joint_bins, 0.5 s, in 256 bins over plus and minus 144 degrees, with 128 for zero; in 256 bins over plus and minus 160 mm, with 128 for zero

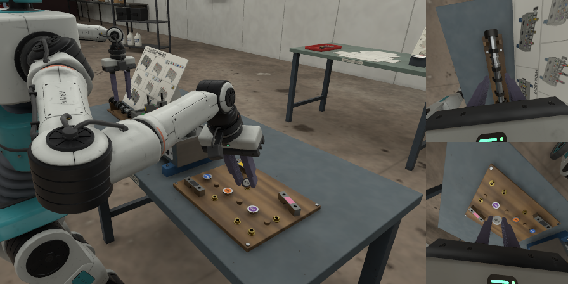R joints 112 117 -115 130 -108 68 -4, 345 -468 93, 43 0 -90, -31 94 -15, 26. L joints 91 58 -97 91 -89 84 -65, 494 345 85, 0 0 -100, 99 -15 0, 45. Torso joints 359. Base. Camera -178 -865 504, 65 63 -43, 70 -71 1

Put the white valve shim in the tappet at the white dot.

129 106 132 134 133 138 140 0 128 128 128 128 128 128 128 91 128 128 128 128
